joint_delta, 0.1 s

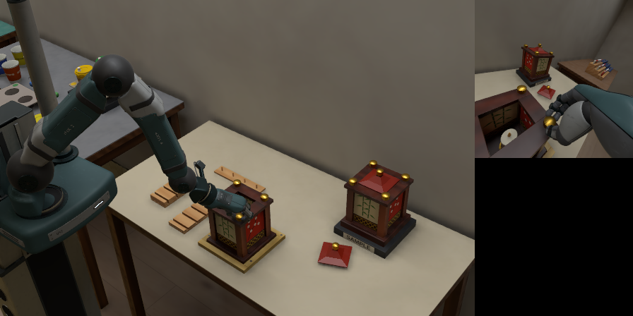R joints -47 41 125 -29 36, 394 400 189, -13 38 -92, 95 32 0, 14, tips 9 34 123, 25 61 125, 6 64 124. Torso joints 753. Base. Camera 1258 -615 1361, -52 62 -59, 80 60 -7

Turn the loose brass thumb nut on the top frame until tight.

R501500498505501499t499499500i500501500m500501500 B500500500
